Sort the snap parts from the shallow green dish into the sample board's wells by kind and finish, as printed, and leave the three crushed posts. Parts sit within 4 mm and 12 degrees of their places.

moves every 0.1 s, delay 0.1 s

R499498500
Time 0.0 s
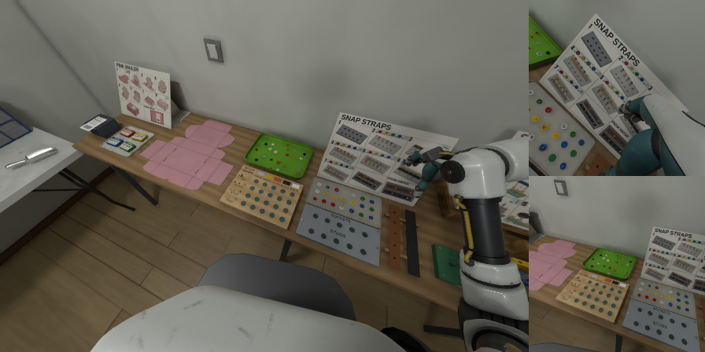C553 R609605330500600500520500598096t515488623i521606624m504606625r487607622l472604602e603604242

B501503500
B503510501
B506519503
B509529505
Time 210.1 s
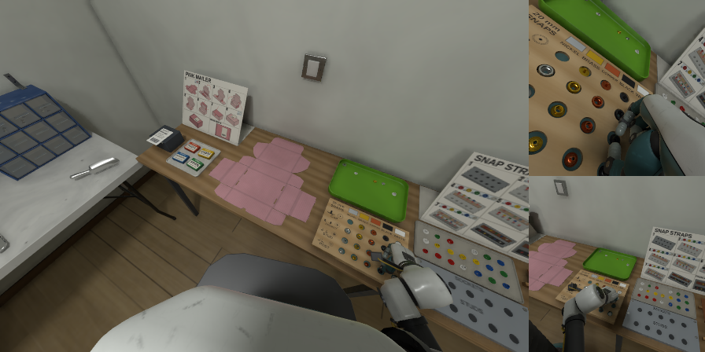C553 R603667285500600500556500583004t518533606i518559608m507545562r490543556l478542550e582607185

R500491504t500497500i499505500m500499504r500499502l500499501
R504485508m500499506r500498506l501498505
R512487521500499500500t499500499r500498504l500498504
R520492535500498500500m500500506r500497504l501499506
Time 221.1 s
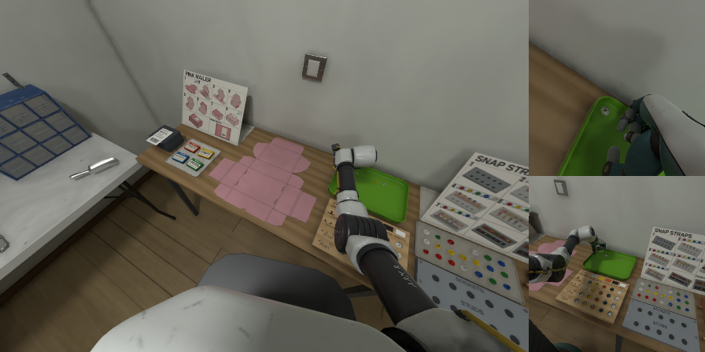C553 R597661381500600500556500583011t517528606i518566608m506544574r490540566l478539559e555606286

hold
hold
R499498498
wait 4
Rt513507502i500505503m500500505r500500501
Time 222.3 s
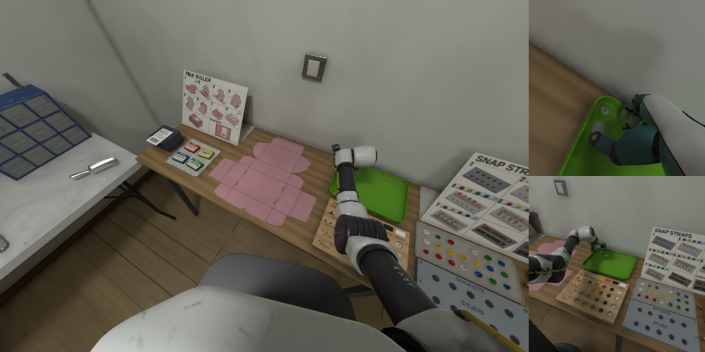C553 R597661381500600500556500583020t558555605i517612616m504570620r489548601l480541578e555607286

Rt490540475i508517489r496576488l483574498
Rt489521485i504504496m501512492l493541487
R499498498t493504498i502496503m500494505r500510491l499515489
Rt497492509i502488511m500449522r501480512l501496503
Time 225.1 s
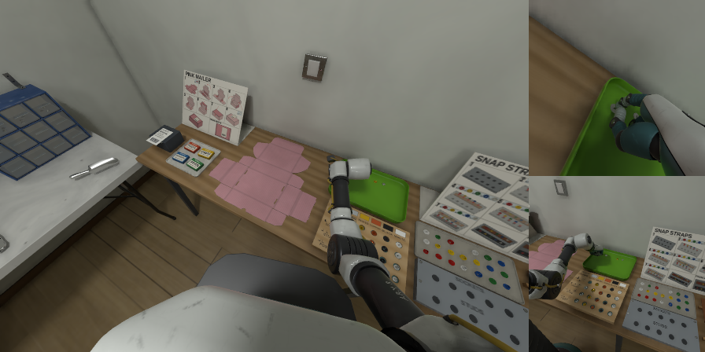C553 R592667372500600501556499583000t533578594i529610621m506540564r490537559l478538555e551615277

R495499488
R496500491
R498499494i500498501
hold
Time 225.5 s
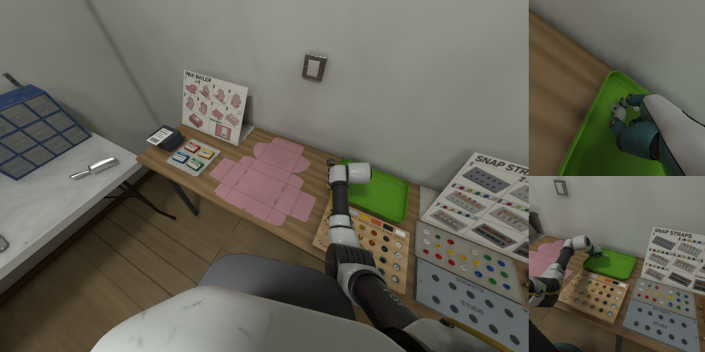C553 R591667368500600501556499583000t533578594i529610621m506540564r490537559l478538555e550619272

hold
hold
R499494499
R499488500
R500482503500499500500
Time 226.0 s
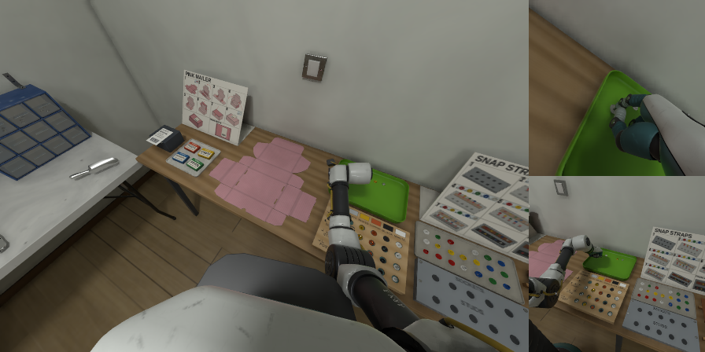C553 R591666367500600500556500583000t533578594i529609622m506540564r490537559l478538555e550619271

R501480506500498500500i500501500
R503485508500497500500
R503493509500496500500i500501499
R502497505
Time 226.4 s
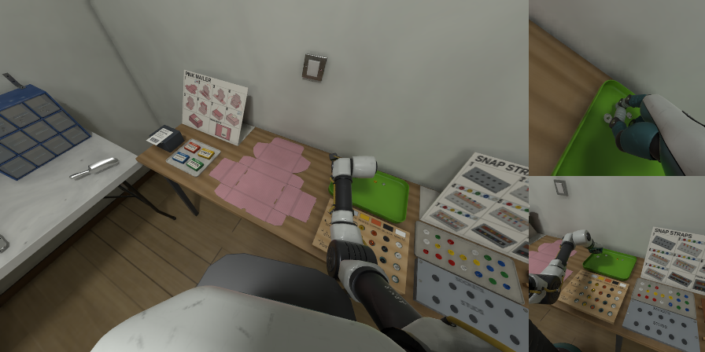C553 R592660370500600500553500585000t533578594i529609622m506540564r490537559l478538555e551618274

R501498502
Ri500501500
R499498499
hold
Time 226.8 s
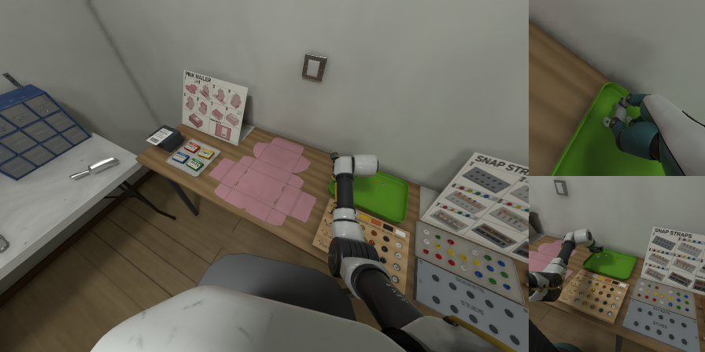C553 R592660371500600500552500585000t533578594i529610621m506540564r490537559l478538555e552616275

Rt500498502i499500500
Rt499485515i496499501m500501501
Rt493453531i491497502m500501505r500500502l501500501
Rt488426528i490496502m501501506r500502505l501500502
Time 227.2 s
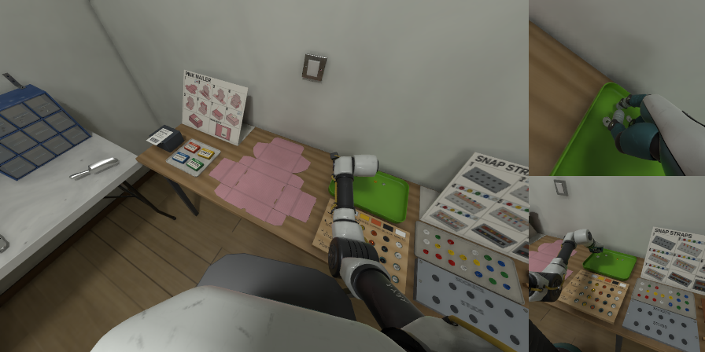C553 R592660371500600500552500585000t533571603i526610622m506540565r490537559l478538555e552617275

Rt487432516i492496502m501502508r500501505l501501504
Rt488451500i495498501m500503506
Rt492475495r500500502
Rt495488497r500501501
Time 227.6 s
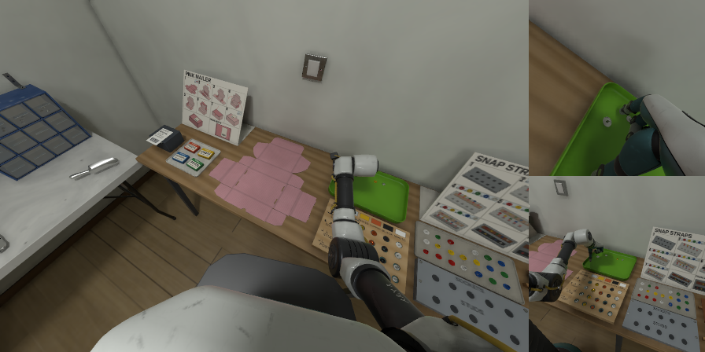C553 R592660371500600500552500585064t518496625i516606624m506543573r490539564l479538558e552617275

Ri499500500r500501501l500501501
hold
Rr500501501l500500501
Rt501508501i500495501
R500499501t501516501i500489502
R500499502500499500500t500516499i500488501
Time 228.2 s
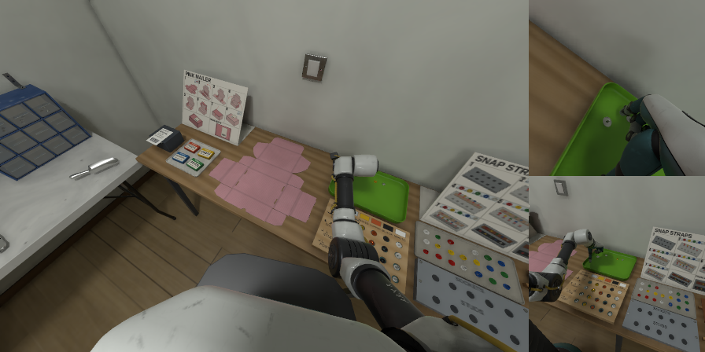C553 R592660371500600500552500585070t515489623i515604624m506544574r491540565l478539560e552617275

R501500504500498500500t500513494i500487495
R502501505500497500500t500512487i500489491
R503501506500497500500t501510485i501487483
R503501508501497500500t501511488i501489487
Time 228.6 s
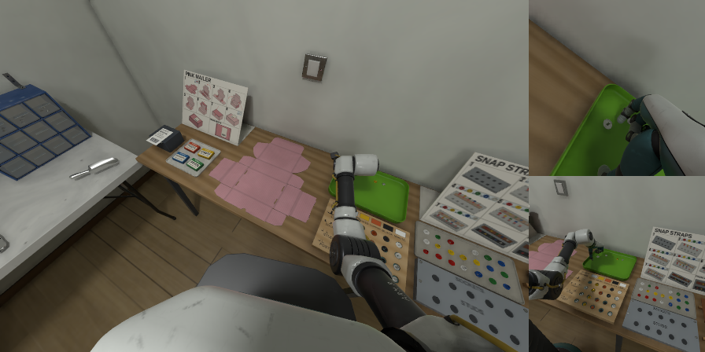C553 R593661372500600500550500587041t515509619i515586621m506544574r491540566l478539560e553615276

R502502509500497500500t501512493i501490491
R503503509500496499500i501490498
R503502509500496499500t500504499i500494499
R503503508501496500500i501495500
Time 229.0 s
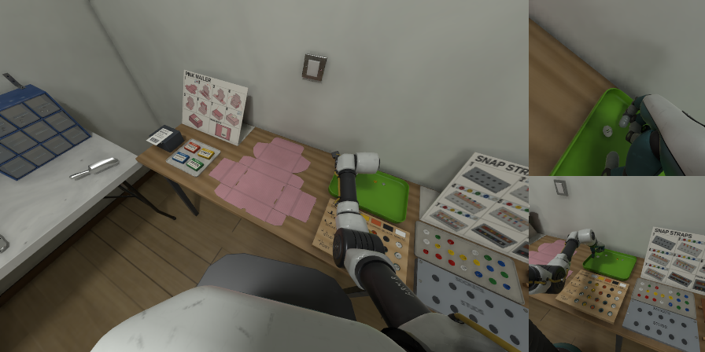C553 R594662376500600500546500589020t517523606i517572608m506544574r491540566l478539560e555612280

R503501508501497500500i500496500
R503501506500497500500
R502500506t501503500i500498500
R501501504500498500500t501504500
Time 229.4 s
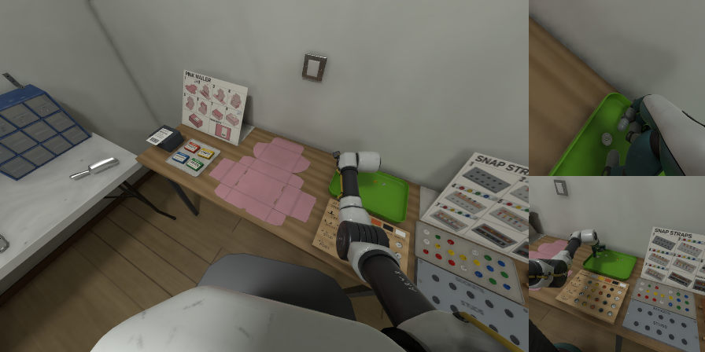C553 R596664380500600500541500591017t517523606i517567608m506544574r491540566l478539560e557609283

R500500504t500503499i500496498l500500499
R500500503500498500500t500502500i500499500
Rt500502499i501496498m500500499
R500498500t500501501i500501501m501500500l501500500
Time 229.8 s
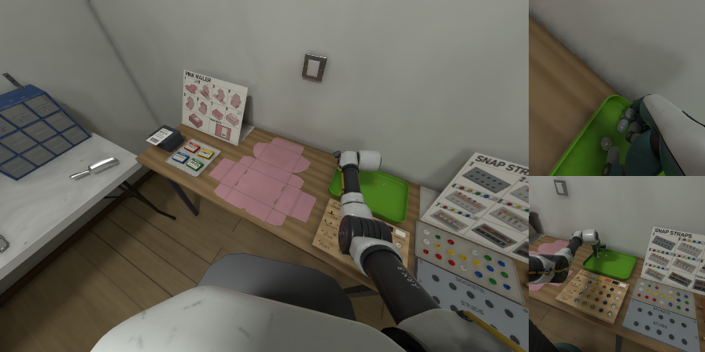C553 R597665382500600500539500592012t517527606i518565607m506544574r491540565l478539559e558606286

hold
Rm500500501
hold
R499501499
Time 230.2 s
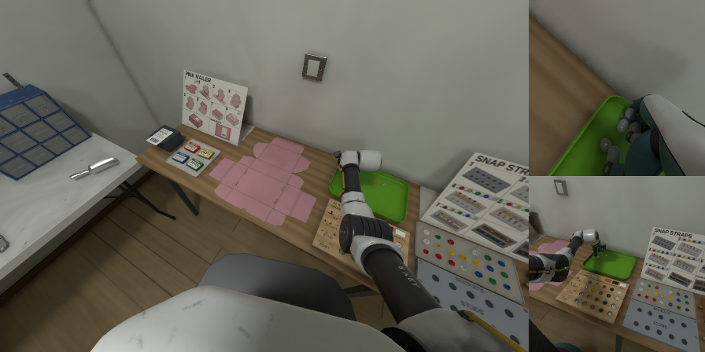C553 R597665382500600500538500592011t517528607i518566608m506544574r491540566l479539559e558606286

R499506498
R499511498
R499513499
R499511499
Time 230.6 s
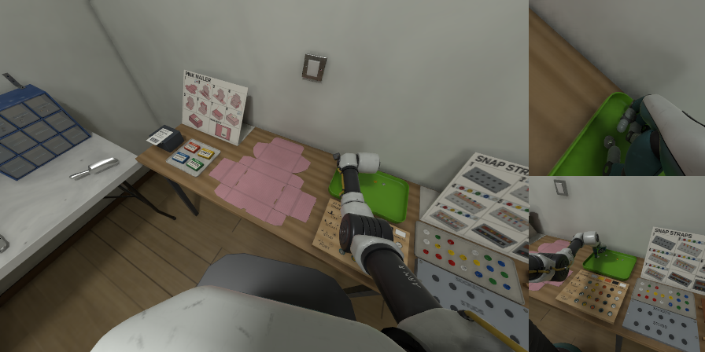C553 R597669381500600500538500592011t517528607i518566608m506544574r491540566l479539559e558606286

R498508499
R498504499
hold
R499499499
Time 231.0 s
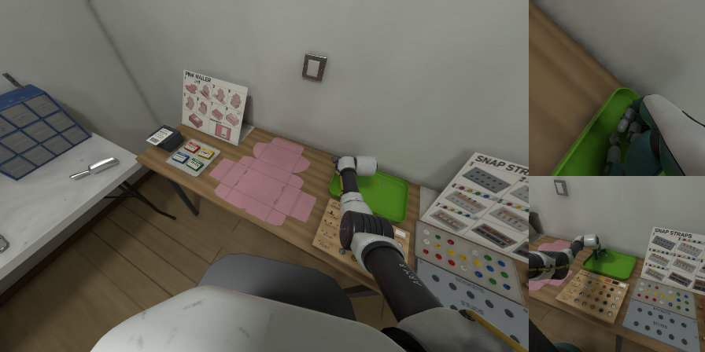C553 R597672382500600500538500592011t517528607i518565608m506544574r491540566l479539559e558604287

hold
Ri499501500
Rt500504500i500496500
Rt500505499i500495500
Rt500505500
Ri500495501
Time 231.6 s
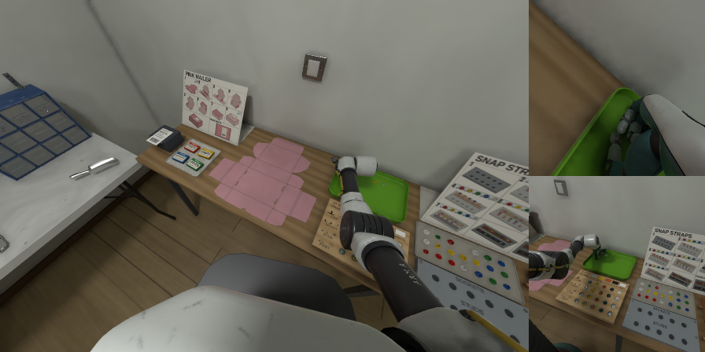C553 R597672382500600500538500592006t517531606i518562608m506543574r491540566l479539559e558604288

Rt500499499i500499499
Rt501501498i501497498m500500498r499500498l500500498
Rt501502498m500500497r500500497
Rt501503499i501496499m500500497l500500497
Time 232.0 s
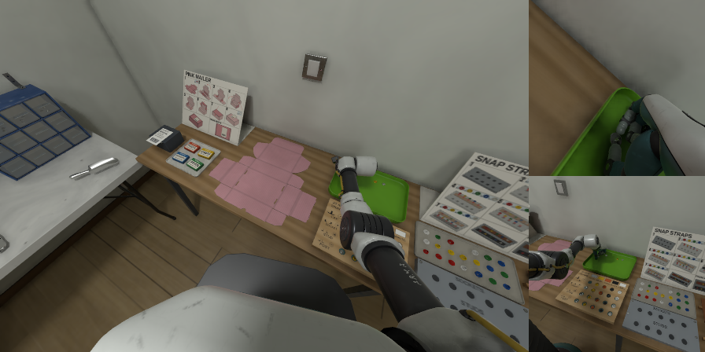C553 R597672382500600500538500592006t517531606i518561607m506543573r490540565l479539558e558604288

Rm500500497r500500497
Rm500500497r500500497l501501498
Rm500500497l501501498
Rm500500497r500501498l500501498
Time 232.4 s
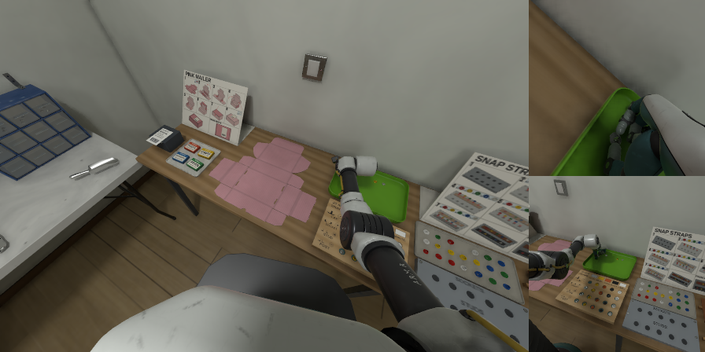C553 R597672382500600500538500592005t518532606i519561607m506544569r490540561l479539556e558604288

R499495499
R499486499m500501498r499501498l500501499
R498478495t500503498i500495498m500501498r499501499l500501499
R496476483501499499500
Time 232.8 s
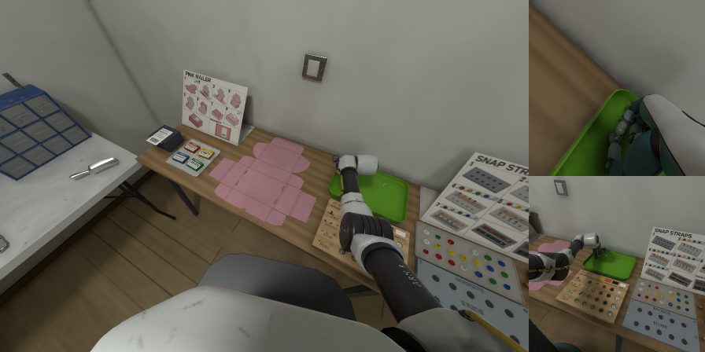C553 R597669381500600500538500592005t518532606i518561608m506544567r490541559l479541554e558605287

R493479471500497500500
R491486460500496500500
R489492451500495500500t500504498m500500499r500501498l500500499
R488499443499495500500
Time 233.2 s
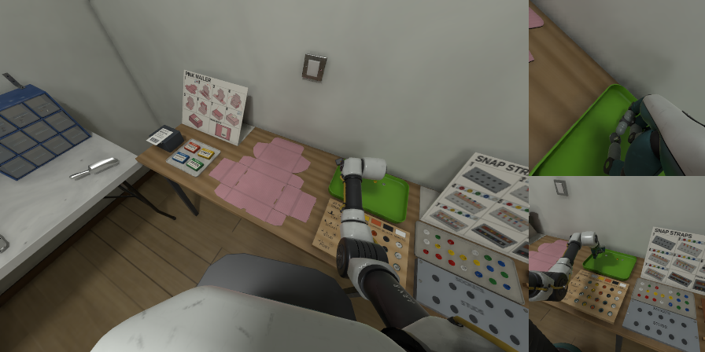C553 R594662369500600501535499594005t518532606i518561608m506545565r490541559l478541553e557616274

R488499442499495500500m500500498r500501498l500500498
R488499442500494501500
R487499442500494501500
R488499442499494500500
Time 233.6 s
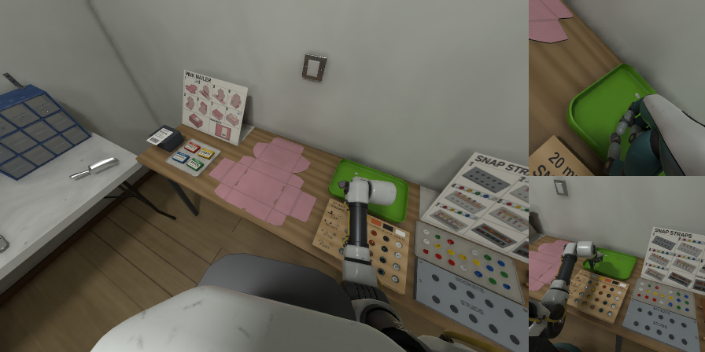C553 R590662345500600501528499596005t518532606i518561608m506545564r490542557l478541551e555627252

R488500444499495500500
R490502451499496500500
R491505461500496501500
R494508476
